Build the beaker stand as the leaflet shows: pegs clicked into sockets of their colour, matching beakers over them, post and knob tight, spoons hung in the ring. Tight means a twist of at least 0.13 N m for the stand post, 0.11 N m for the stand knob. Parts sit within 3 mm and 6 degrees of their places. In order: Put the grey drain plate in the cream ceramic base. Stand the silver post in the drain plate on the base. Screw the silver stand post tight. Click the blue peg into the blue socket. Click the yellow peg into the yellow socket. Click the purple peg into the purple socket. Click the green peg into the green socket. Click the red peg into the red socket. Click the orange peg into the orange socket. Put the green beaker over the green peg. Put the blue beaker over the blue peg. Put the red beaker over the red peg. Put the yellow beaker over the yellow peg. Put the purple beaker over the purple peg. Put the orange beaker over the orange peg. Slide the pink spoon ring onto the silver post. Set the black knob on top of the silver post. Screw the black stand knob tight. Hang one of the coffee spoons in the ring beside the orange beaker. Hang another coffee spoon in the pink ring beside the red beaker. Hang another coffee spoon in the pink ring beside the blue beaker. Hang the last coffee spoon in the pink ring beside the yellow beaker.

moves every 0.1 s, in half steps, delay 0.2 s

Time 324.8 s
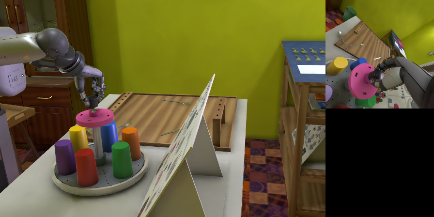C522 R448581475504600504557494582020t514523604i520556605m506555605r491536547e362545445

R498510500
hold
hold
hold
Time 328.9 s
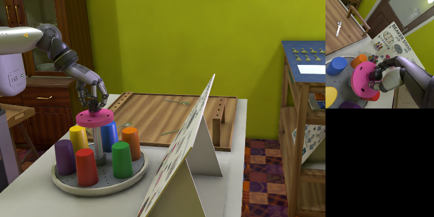C522 R447584476499600500599501485034t513516605i520562605m505563605r491534554e358538446

R502498500500370498500
R502498502500370498500
R500496504502368498500
R501496506502368498500
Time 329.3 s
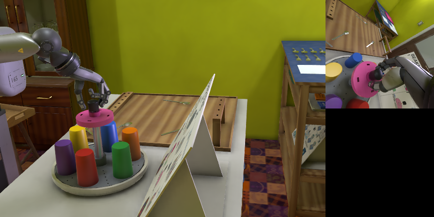C522 R447584475499600499583501556034t513516605i520562605m505563605r491533555e357544444

R501496506502368498500
R501498506502368498500e601500541
R501498506502376500500
R500498504502412500500
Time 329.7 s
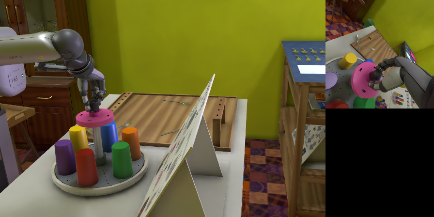C522 R448583475500600499522501598034t513516605i520562605m505563605r491533555e370542447

R498498504502452500500
R498498502500482500500
hold
R498498502
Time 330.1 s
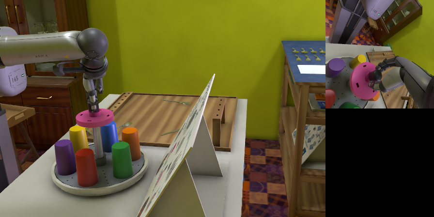C522 R448583475500600501474500597034t513516605i520562605m505563605r491533555e383543454

hold
hold
Rt499506499i500496500m500496500
R498498502500502500500i500495500m500495500
